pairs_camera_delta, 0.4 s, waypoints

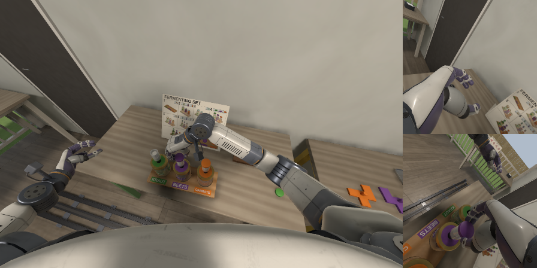R -103 101 602, -3 59 81, -100 1 -5, 36, tips 14 18 124, 23 69 125, 7 69 126, -10 43 56, -22 41 51. L -461 58 581, 56 -38 73, 80 48 -37, 45, tips 15 -17 125, 23 -77 125, 6 -76 125, -10 -40 66, -22 -39 60. Base. Head 0 52. Camera 768, 0 -62 -79

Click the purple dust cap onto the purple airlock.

R: position x=+0 y=+2 z=+3 rotation rx=-0.1 ry=+0.0 rz=-0.1 grip=-15 thumb thumb_x=+2 thumb_y=+22 thumb_z=-5 index index_x=-1 index_y=-11 index_z=-3 middle middle_x=-1 middle_y=-11 middle_z=-5 ring ring_x=+0 ring_y=-1 ring_z=+1 little little_x=+0 little_y=+0 little_z=+0 | L: position x=+0 y=+0 z=+0 thumb thumb_x=+0 thumb_y=+0 thumb_z=+0 index index_x=+0 index_y=+0 index_z=+0 middle middle_x=+0 middle_y=+0 middle_z=+0 ring ring_x=+0 ring_y=+0 ring_z=+1 little little_x=+0 little_y=+0 little_z=+0 | base forward=+0 left=+0 turn_left=+0.0
